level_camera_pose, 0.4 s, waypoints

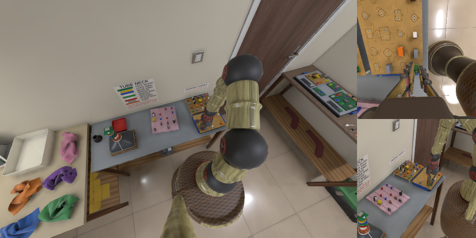R 211 934 424, 0 100 0, 32 0 -95, 12. Camera 1001, 0 88 48, 100 0 0
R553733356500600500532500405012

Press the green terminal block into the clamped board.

R553734356500600500532500405000
